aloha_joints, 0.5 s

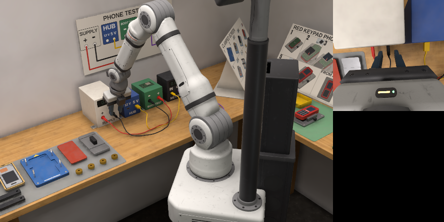R joints 34 32 113 -10 16 16, 525 -324 70, 26 -23 -94, -66 -75 0, 33. Torso joints 450. Base. Camera -111 1157 976, 23 -84 -50, -97 -24 -4
[0.591, 0.555, 1.964, -0.168, 0.275, 0.287, 0.30, 0.450, 0.000, 0.000, 0.000]

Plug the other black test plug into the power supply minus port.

[0.766, 0.431, 1.859, -0.039, 0.656, -0.339, 0.30, 0.450, 0.000, 0.000, 0.000]
